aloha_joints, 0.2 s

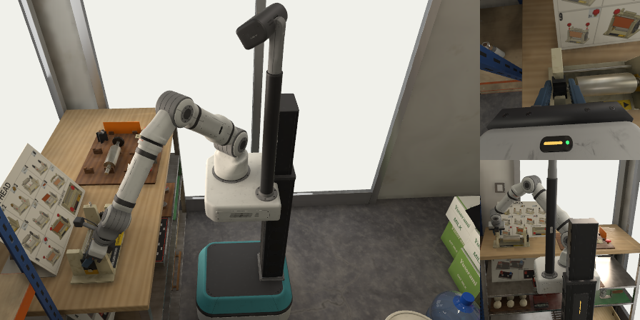R joints -53 40 95 -54 34 94, 538 458 92, 57 0 -82, 1 -100 1, 33. Torso joints 556. Base. Camera 84 1231 1099, -4 -78 -62, -100 4 1
[-0.919, 0.699, 1.652, -0.936, 0.601, 1.645, 0.30, 0.556, 0.000, 0.000, 0.000]

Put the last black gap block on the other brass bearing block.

[-0.917, 0.688, 1.647, -0.912, 0.609, 1.617, 0.36, 0.556, 0.000, 0.000, 0.000]
